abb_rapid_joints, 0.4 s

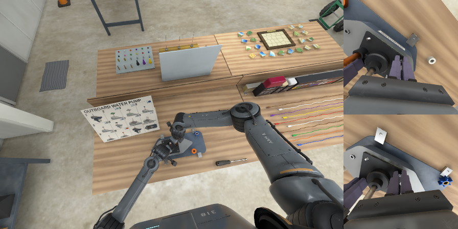R joints 59 18 -110 81 -55 -22 -65, 359 -72 82, -4 4 -100, 59 -80 -5, 9. L joints -7 8 -42 94 -7 -81 75, 284 22 81, 4 -3 -100, -42 90 -4, 9. Torso joints 659. Base. Head -12 69. Camera 215 -11 966, 35 -7 -93, -20 -98 0
T_ROB_R: MoveAbsJ [58.7,17.5,-110.1,81.0,-54.7,-21.8,-65.4], vmax, fine, tool0;
T_ROB_R: g_MoveTo 9.2;
T_ROB_L: MoveAbsJ [-7.0,8.3,-42.0,94.1,-7.4,-80.6,75.2], vmax, fine, tool0;
T_ROB_L: g_MoveTo 9.2;
Set_torso [658.7];
Set_base [0.0,0.0,0.0];
Set_head [-11.6,68.8];

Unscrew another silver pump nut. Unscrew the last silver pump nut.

T_ROB_R: MoveAbsJ [66.3,13.5,-122.9,82.4,-47.9,-15.5,-108.5], vmax, fine, tool0;
T_ROB_R: g_MoveTo 6.6;
T_ROB_L: MoveAbsJ [-10.1,4.1,-41.8,93.5,18.4,-80.0,99.4], vmax, fine, tool0;
T_ROB_L: g_MoveTo 6.6;
Set_base [0.0,0.2,0.0];
